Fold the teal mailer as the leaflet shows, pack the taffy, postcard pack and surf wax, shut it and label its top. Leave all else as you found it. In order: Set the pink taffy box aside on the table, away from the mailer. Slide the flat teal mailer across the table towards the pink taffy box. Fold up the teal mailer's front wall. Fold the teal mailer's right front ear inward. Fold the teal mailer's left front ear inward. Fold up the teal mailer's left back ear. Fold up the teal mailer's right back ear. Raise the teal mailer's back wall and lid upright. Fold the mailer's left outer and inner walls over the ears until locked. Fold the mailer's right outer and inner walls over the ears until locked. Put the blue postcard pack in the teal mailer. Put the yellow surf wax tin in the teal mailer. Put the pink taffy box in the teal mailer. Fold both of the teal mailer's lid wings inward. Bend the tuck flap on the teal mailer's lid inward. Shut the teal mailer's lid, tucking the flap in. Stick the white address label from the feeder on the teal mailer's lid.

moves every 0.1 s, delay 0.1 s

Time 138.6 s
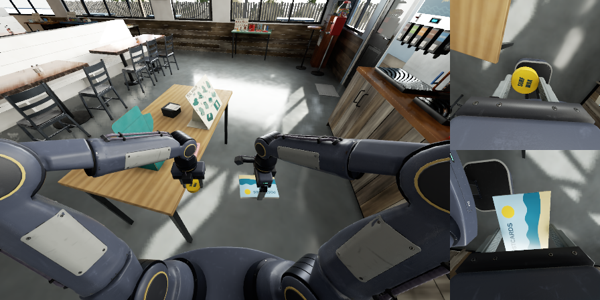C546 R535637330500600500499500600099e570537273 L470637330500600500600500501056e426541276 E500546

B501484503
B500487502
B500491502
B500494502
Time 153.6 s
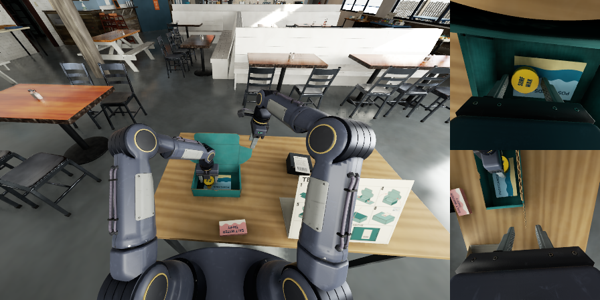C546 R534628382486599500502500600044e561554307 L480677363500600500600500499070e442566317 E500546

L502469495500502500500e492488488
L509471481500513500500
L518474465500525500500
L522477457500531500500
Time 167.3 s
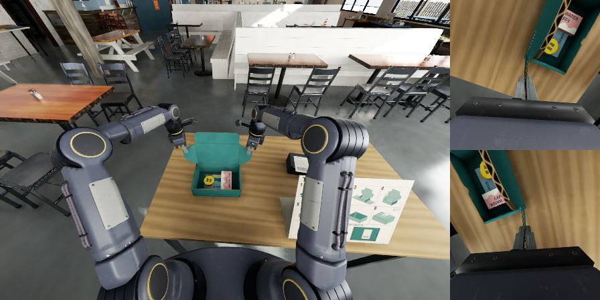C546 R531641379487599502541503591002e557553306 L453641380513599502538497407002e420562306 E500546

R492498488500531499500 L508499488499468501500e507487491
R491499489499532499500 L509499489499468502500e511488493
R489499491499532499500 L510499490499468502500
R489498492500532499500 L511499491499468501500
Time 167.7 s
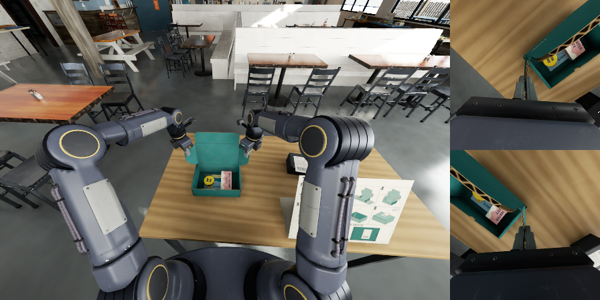C546 R527641374491599507579502561002e551549301 L456641376509599507577498436002e424556302 E500546

R488498493500532499500 L512499492500468501500
R488499495500531499500 L512499494500469501500
R488499496500530499500 L512499496499470501500
R489499497500527499500e475502497 L511499497500473501500
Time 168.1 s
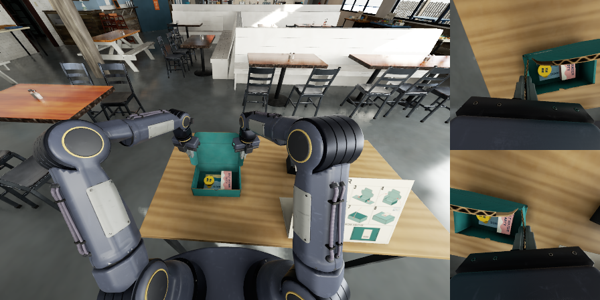C546 R522641372498599510598501517002e542547298 L461641373503599510598499479002e431552301 E500546

R491499497502521499500 L509500496502478500500
R494501495505515500500 L507501494505485500500
R497504489511508500500 L503505489511492500500
R499508484517502500500 L501508484517497500500
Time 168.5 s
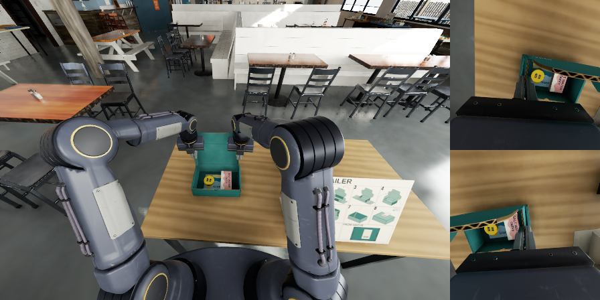C546 R518642370502598519599501488002e535545292 L465642371499598519600500508002e434548297 E500546

R499512480522500499500 L498512480522499500500
R500513481522500499500 L498513482523500500500
R500510486516500499500 L499510487516500500500
R501507491509500500500 L501507491509499499500
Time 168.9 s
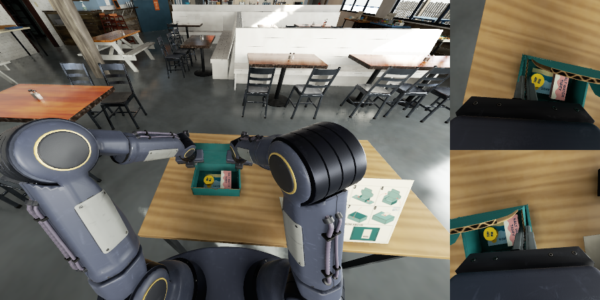C546 R518647363502588547599503489002e528541280 L465647365499588547600497508002e438541286 E500546

R501506495507500500500 L501505495507499500500
R501505495507501500500 L501505495507500500500
R501505494506501500500 L499504494506500500500
R500505494506500500500 L499504494506499500500
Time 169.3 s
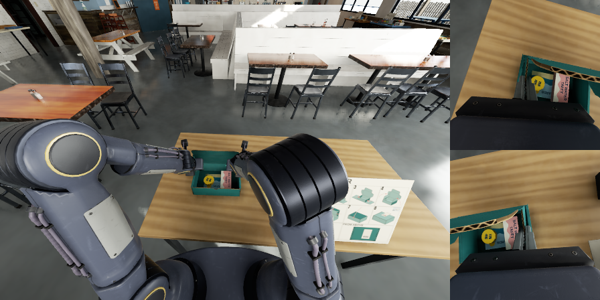C546 R518649361503583556599504489002e521543275 L465649362500582557600496507002e446540284 E500546

R501506494508500500500 L499506493506499500500
R500508493510501500500 L499509492508499500500
R500508493510501500500 L500510493509499499500
R501506495507500500500 L501506496506500499500
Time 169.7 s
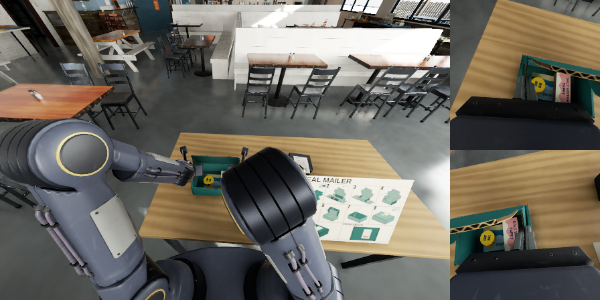C546 R518652359503575566599505490002e509547271 L465652360499575567600495507002e442542288 E500546

L502501498502500499500
R501500499
L501500499
hold
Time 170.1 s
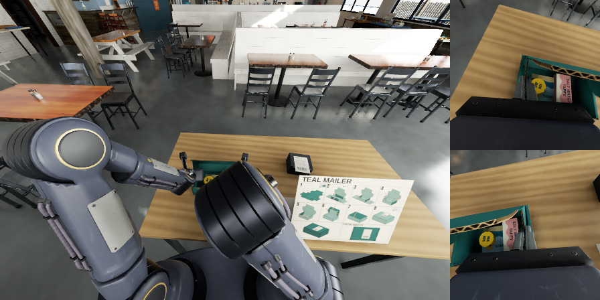C546 R518653358503573569599505490002e507549271 L465653359500572570600494507002e441542289 E500546

L501500499499500500526
L501500501499501500500
L500500503500502500500
R500500499501500501500 L500497501
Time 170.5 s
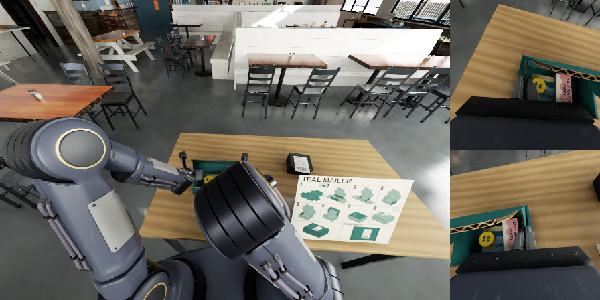C546 R518653358503572569599505490002e507549271 L465653360501572569600494506022e440543290 E500546

L501494496
L500489489
L499485484
L495484485
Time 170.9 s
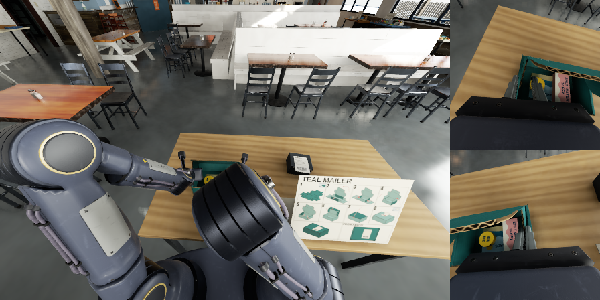C546 R518653358503572569599505490002e506549270 L464649356501572569600494505028e439540283 E500546

L490487488
L483491492
L479496497499499500516
L476499499495491496500
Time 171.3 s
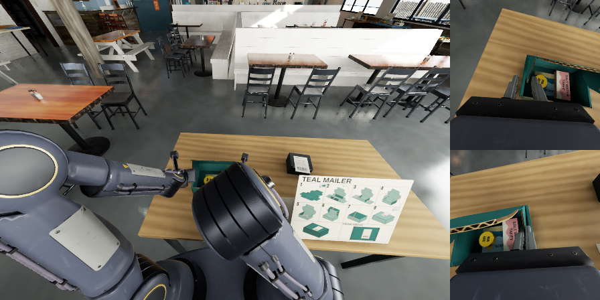C546 R518653358503572569599505490002e507549271 L456645353500573568599493508028e434538275 E500546

L477500499492482490500e507496491
L482499500491480489500e511496494
L485498501492482490500e504499497
L486499500493483490500e493501499
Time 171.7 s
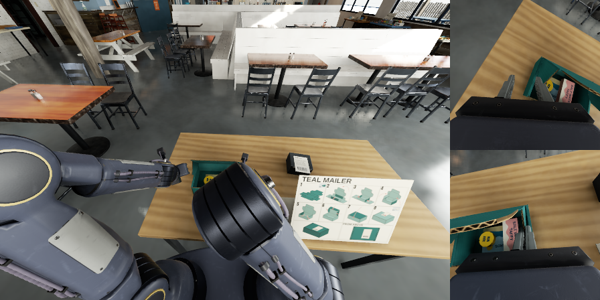C546 R518653358503572569599505490002e506549270 L448645354495581559592481534044e436537272 E500546

L485497499492482490500e482504498
L486494499490480488500e479505497
L491491498490482484500e480504495
L503488498491490480500e479504492
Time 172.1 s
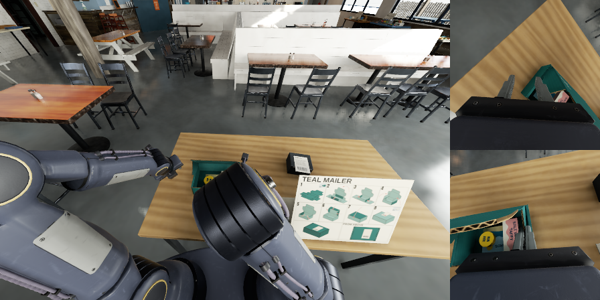C546 R518653358503572569599505490002e507549270 L443642354499589545572469562044e428539270 E500546

L511486498493496476500
L514484499494497473500
L516483499494497471500
L518481499493497469500
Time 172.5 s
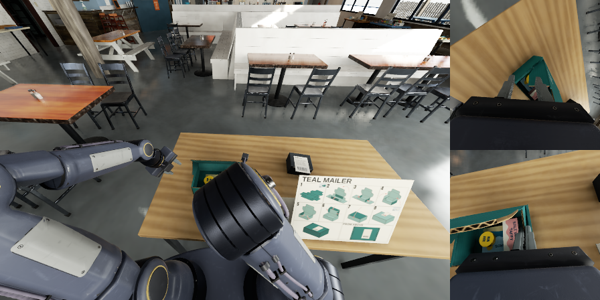C546 R518653358503572569599505490002e507549270 L448635353534586537552450569044e421540267 E500546

L518481500493497468500
L518481500493497468500
L518482499493497469500
L518481499492496468500
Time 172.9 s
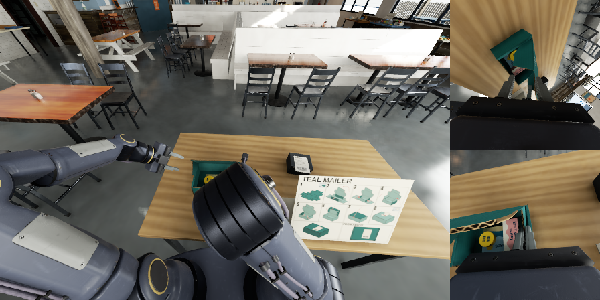C546 R518653358503572569599505490002e507549270 L456627354569565532521440577044e416543270 E500546

L517482499492496469500
L520492502495498478500
L526506506498499490500
L526512507
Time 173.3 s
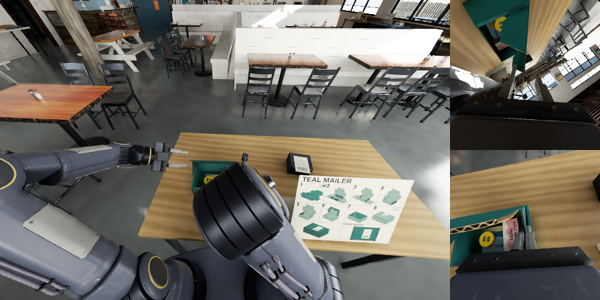C546 R518653358503572569599506490002e507549270 L464625355583546531503442581044e411548277 E500546

L522511505500500500460
L515507503500500501460
L508504501500500501460
L503501500
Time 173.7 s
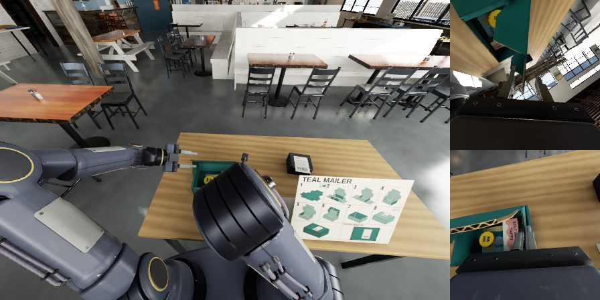C546 R518653358503572569599505490002e507549270 L470629357583547530503442581031e411550281 E500546

L501500499501500500469
L501499499
L501499500500500500500
hold
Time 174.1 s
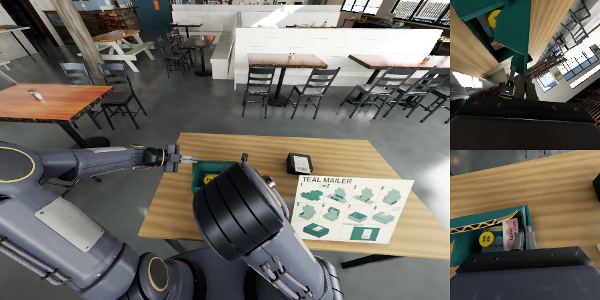C546 R518653358503572569599505490002e507549270 L470629358583547530503442581002e411550282 E500546

hold
L501499499
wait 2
R500499500500501501526
R500498501500502501500
R500497498
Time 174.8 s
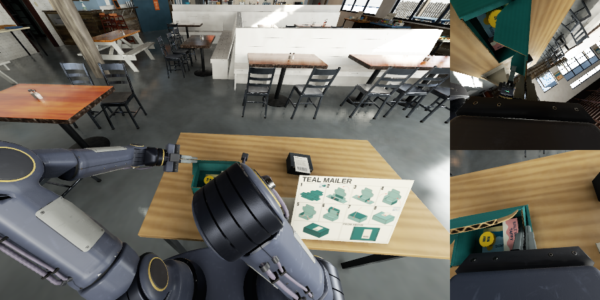C546 R518653358504573569599506488009e507549270 L470629358583546531503442581002e411550282 E500546

R502494494
R511488486
R520483481500499499540
R526482482499493495540
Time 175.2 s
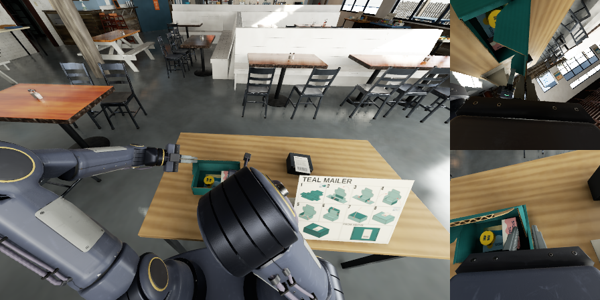C546 R524647352504573569599504490049e512545265 L470629358583546531503441581002e411550281 E500546

R528483485498486489528 L501499498502500500500
R528484487497480485500 L501501496510500500500
R525482487496476482500 L501503494519500499500
R511477485495474481500 L501506492526500499500
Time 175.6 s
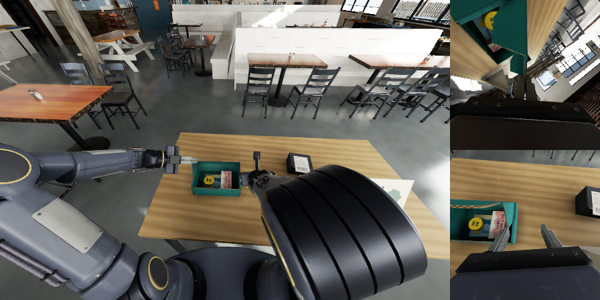C546 R534641348500575566597485518068e531536259 L470630356583541537502430572002e409551280 E500546

R495473485495474481500 L501508491530500498500
R483472485496474480500 L500510491533500498500
R475475488496475481500 L500511491533501498500
R466482493496475481500 L500513491533501498500e464544513
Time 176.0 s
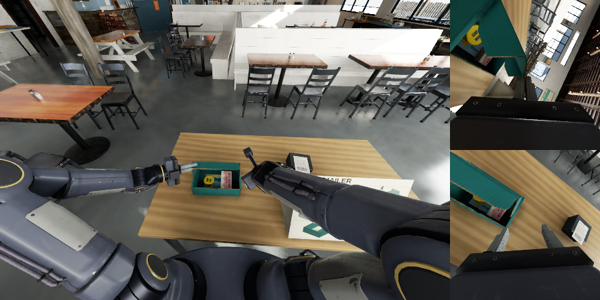C546 R527630342497580560574461555070e551533250 L470634353584519551501406533002e397561282 E500546

R461490497496475481500 L500515491534500498500
R460501504496475481500 L499515491533500498500
R459508509495474481500 L499517492532500498500
R459513511495474481500 L500518493532500498500
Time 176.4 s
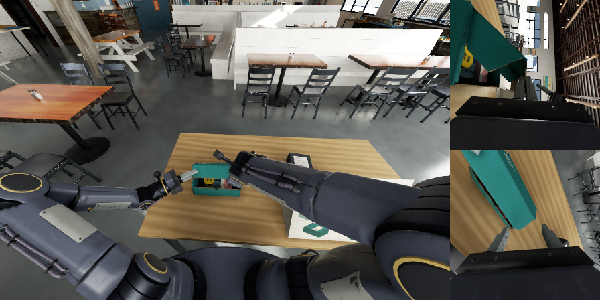C546 R510629343500584554533449579070e544533258 L470642349584491554499401485002e384585288 E500546

R460515510495476483500 L500516493529500499500
R463515509497484489500 L501510495518499499500
R470515508499493496500
R484516507500498500500 L501499498501500500500
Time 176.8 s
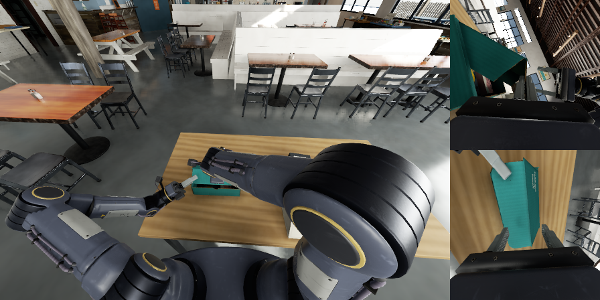C546 R494636347503587550503450587070e530538268 L470647348584476550499409458002e380600290 E500546

R496516507
R501514506
R501511505
R501506502
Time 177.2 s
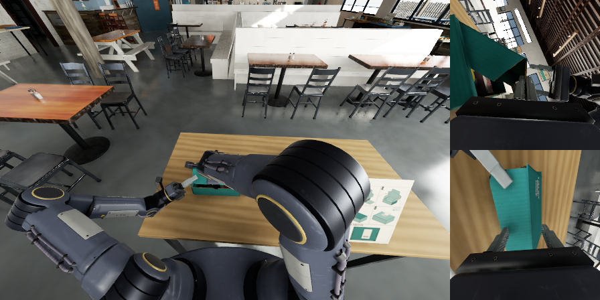C546 R492643350502587550503450587070e524540272 L470646347584476550499409459002e380600290 E500546

hold
hold
L501499499501500500520
hold
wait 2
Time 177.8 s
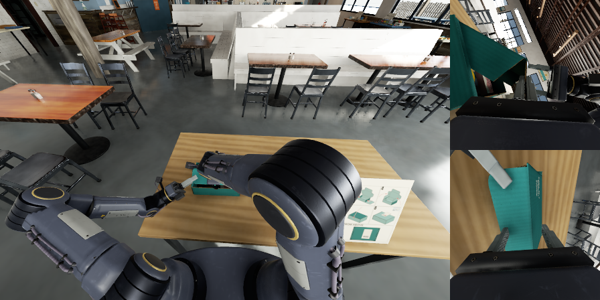C546 R492643351502587550503450587070e524540272 L470646347583476550499409459005e380600290 E500546

hold
hold
L499500498
L495501496
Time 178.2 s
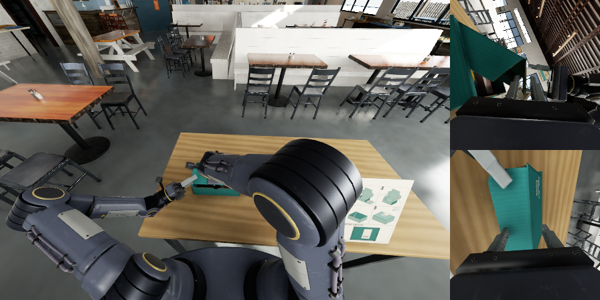C546 R492643350502587550503450587070e525540272 L470647347583476550499409458022e380600290 E500546

L486503492
L476505487
L472503495494500501500
L474495514482498502500
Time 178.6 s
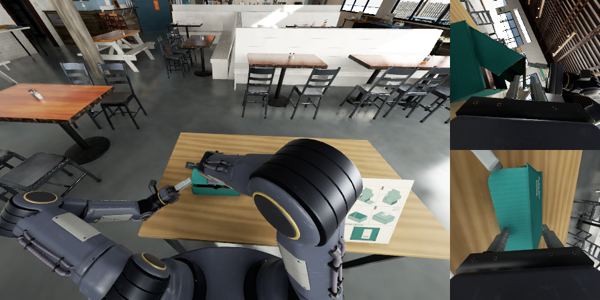C546 R492643351502587550503450587070e525540272 L460648344584478551499408462022e378597285 E500546

L480489531473497503540
L486488539470497504540
L488487543469496504540
L489488544469495504540
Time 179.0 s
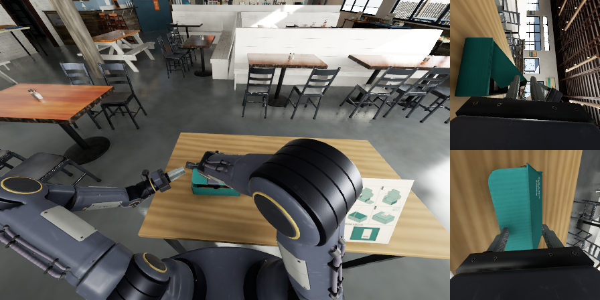C546 R492643351502587550503450587070e525540272 L452643363581511558506401511039e388575286 E500546

L490491545469495504538
L493495545469496504500
L498502546469495504500
L504511544469495505500
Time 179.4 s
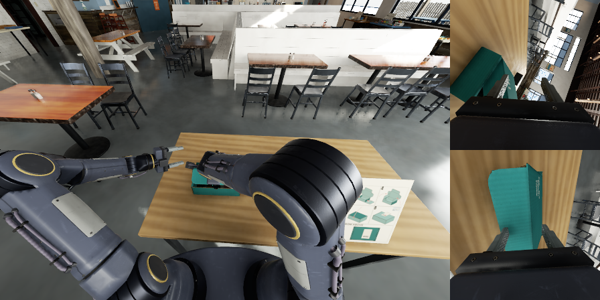C546 R492643351502587550503450587070e525540272 L449642381576538552509414550070e402565294 E500546

L509518543468495505500
L512523539468495504500
L516527535468495504500
L520530530468495504500
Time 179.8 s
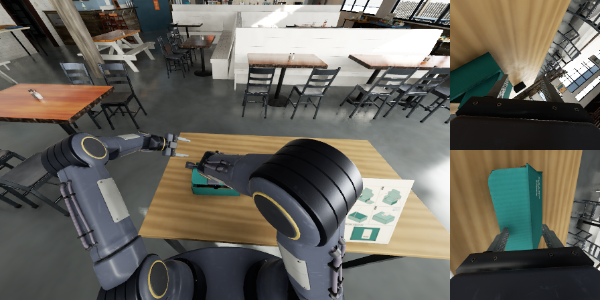C546 R492643350502587550503450587070e525540272 L453652399571563532509448585070e419572314 E500546

L524532521469495505500
L528532510469495505500
L532529500473496504500
L532523493483497502500
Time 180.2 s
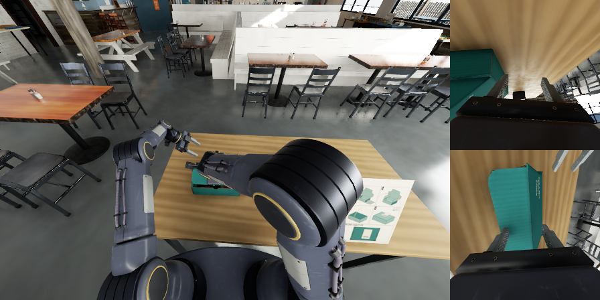C546 R492643350502587549503450587070e524540272 L465666405565576503505491599070e435592330 E500546

L532519490491498501500
L532517489496499501500
L525513490
L513506489
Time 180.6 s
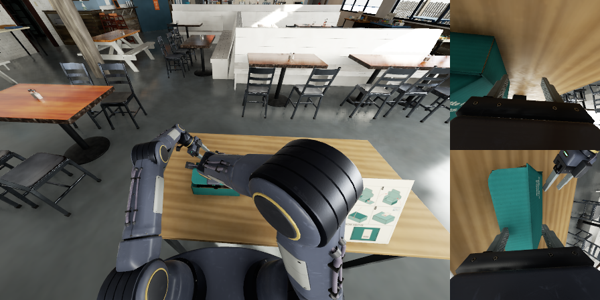C546 R492643350502587550503450587070e524540272 L478673401564577497504500600070e442593332 E500546

L504501491
L501499495
hold
hold
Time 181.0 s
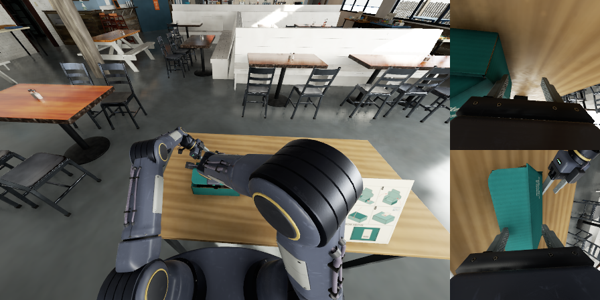C546 R492643350502587550503450587070e524540272 L479674398564577498504500600070e442591331 E500546

hold
R501508502501500500492
R501516504501500500484
R501519504
R501517503
